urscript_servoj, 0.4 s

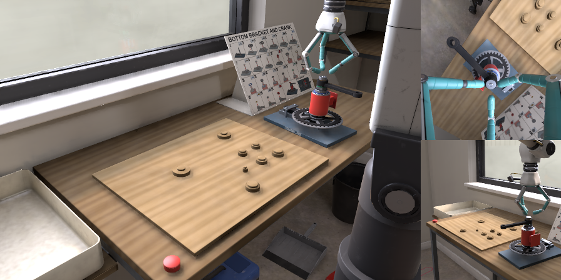R joints 53 107 -80 91 -80 64 167, 280 -651 179, 0 0 -100, 100 -8 0, 31, tips 0 -22 168, 19 11 167, -19 11 167. Torso joints 499. Base. Camera 13 477 532, 46 -76 -46, -86 -52 0
servoj([0.9326, 1.8618, -1.3985, 1.5825, -1.3884, 1.1252, 2.9219])
rq_move(210)
set_thumb([0.000, -0.022, 0.168])
set_index([0.019, 0.011, 0.167])
set_middle([-0.019, 0.011, 0.167])
set_torso([0.499])
set_base([0.000, 0.000, 0.0000])

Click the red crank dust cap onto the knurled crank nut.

servoj([0.9521, 1.8361, -1.3468, 1.6864, -1.4537, 1.1781, 2.9919])
rq_move(195)
set_thumb([0.000, -0.027, 0.168])
set_index([0.023, 0.014, 0.167])
set_middle([-0.024, 0.013, 0.167])
set_base([0.000, 0.000, 0.0002])
